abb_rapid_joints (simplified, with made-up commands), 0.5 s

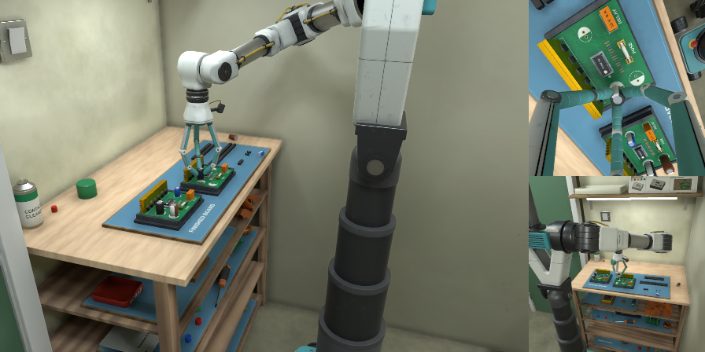R joints 68 51 -94 117 69 -76 -53, 476 -189 65, -2 4 -100, -53 85 4, 14, tips 0 -12 198, 12 7 198, -12 7 198. Torso joints 481. Base. Camera 17 828 567, 23 -88 -42, -96 -27 3
MoveAbsJ [67.9,51.3,-94.3,117.4,68.6,-76.2,-53.1], v10, fine, tool0;
g_MoveTo 13.9;
Set_thumb [0.0,-12.2,197.6];
Set_index [11.6,7.4,198.4];
Set_middle [-12.2,7.2,198.5];
Set_torso [480.5];
Set_base [0.0,0.0,0.0];

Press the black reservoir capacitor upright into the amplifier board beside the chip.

MoveAbsJ [67.1,52.3,-94.3,118.1,67.3,-74.6,-52.6], v10, fine, tool0;
g_MoveTo 32.7;
Set_thumb [0.0,12.7,187.1];
Set_index [-25.3,-11.9,178.4];
Set_middle [24.9,-12.8,178.5];
